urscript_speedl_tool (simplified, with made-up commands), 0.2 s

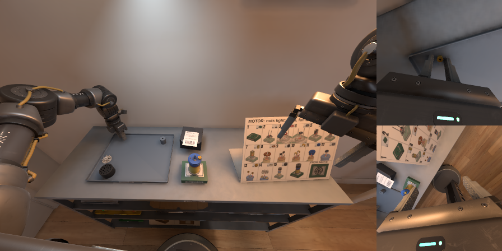R 299 247 195, 0 100 0, 70 0 -71, 110. L -401 568 517, 0 100 0, 86 0 -51, 28. Base. Camera 587, 0 67 74, 100 0 0

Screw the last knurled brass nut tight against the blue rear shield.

right: speedl(in_tool([0.000, 0.000, 0.000, 0.00, 0.00, 0.00]), a=5)
right: rq_move(0)
left: speedl(in_tool([0.002, -0.001, 0.001, 0.00, 0.00, 0.00]), a=5)
left: rq_move(254)
set_base([0.000, 0.000, 0.00])
